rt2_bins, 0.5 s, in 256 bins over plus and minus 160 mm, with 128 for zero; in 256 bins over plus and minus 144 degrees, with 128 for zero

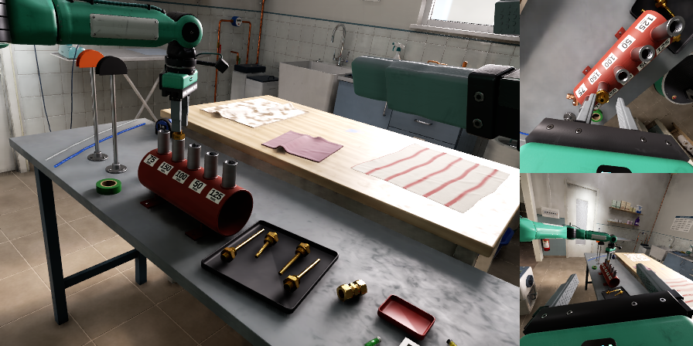R 480 -51 1282, 15 99 -7, 94 -12 33, 110. L 646 628 1016, 1 0 -100, -70 -71 0, 39. Camera 247 -172 1291, 58 71 -40, 80 -60 11

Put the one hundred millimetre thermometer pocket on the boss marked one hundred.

0 128 128 128 128 128 128 0 115 42 147 128 121 142 165
